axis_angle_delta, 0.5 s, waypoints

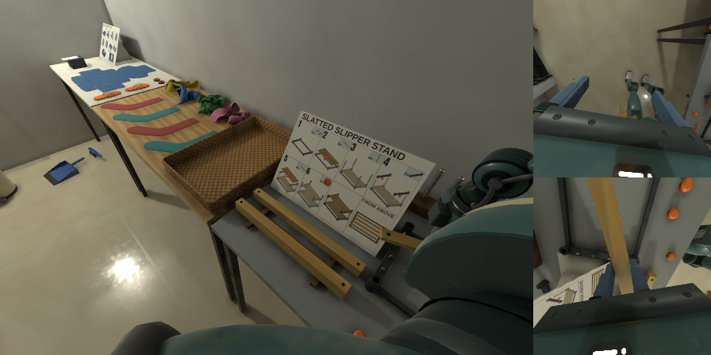R 180 -463 987, 0 1 -100, -69 72 1, 27. L 399 318 1153, 0 0 -100, 0 -100 0, 110. Base. Camera 105 -36 1416, 67 -32 -67, -43 -90 0

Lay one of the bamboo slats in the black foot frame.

right position: -4.8 0.4 -9.0; rotation: -0.01 -0.01 -1.00 23.0; gripper: 1.6
left position: 0.0 0.0 0.0
base: 0.0 0.0 0.0
